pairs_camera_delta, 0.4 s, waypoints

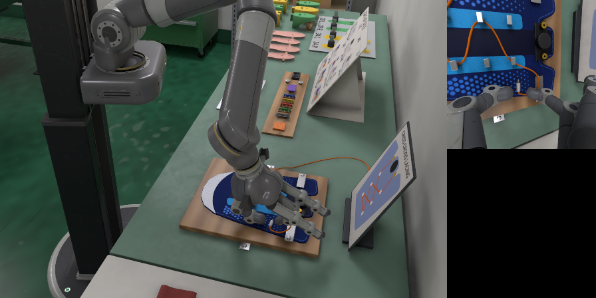R 114 171 1045, 34 72 61, 88 -2 -47, 23, tips 0 -27 157, 30 121 160, 0 19 160, -30 120 161. Base. Camera 1566, 2 -82 -57

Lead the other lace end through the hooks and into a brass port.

position x=+5 y=-43 z=-11 rotation rx=-4.6 ry=-12.2 rz=-8.0 grip=-5 thumb thumb_x=+0 thumb_y=+5 thumb_z=+1 index index_x=+0 index_y=+3 index_z=-3 middle middle_x=+0 middle_y=+1 middle_z=+0 ring ring_x=+0 ring_y=+5 ring_z=-4 | base forward=+0 left=+0 turn_left=+0.0
